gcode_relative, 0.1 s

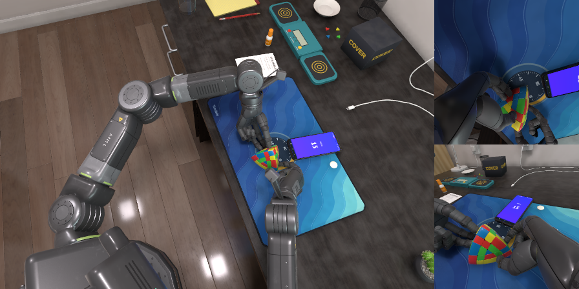R 687 198 24, -9 66 -74, 99 13 0, 16, tips 16 25 124, 16 69 124, 6 44 74, -10 40 65, -21 39 59. L 679 271 51, 12 -89 -44, 14 -43 89, 30, tips 15 -24 124, 24 -69 125, 7 -69 125, -10 -40 66, -21 -39 59. Camera 414 0 801, 16 38 -91, 94 -33 2

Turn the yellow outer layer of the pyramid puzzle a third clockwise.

T1 G91 G1 X-0.3 Y1.7 Z-0.3 A0.0 B0.0 C0.0 S25.4
T2 G91 G1 X-0.2 Y-1.5 Z0.0 A0.0 B0.0 C0.0 S29.6
